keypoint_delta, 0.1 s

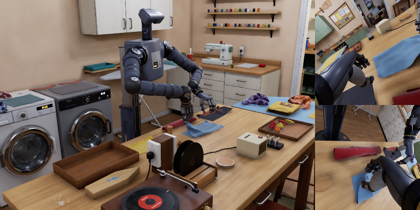R 161 652 1735, 8 99 -15, 8 14 99, 36, tips 15 21 124, 21 72 125, 4 73 126, -13 73 121, -28 75 109. L 330 657 1924, 13 95 -29, -70 30 65, 36, tips 15 -21 124, 21 -73 125, 4 -72 125, -13 -73 122, -28 -75 109. Base. Camera 734, -1 30 95, 100 2 0

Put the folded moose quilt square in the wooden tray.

R512491512483501501500500508t500500500i500500500m500501500r500500500l500500500 L514489522492502510500504504t500500500i500500500m500500500r500500500l500500500 B500500500
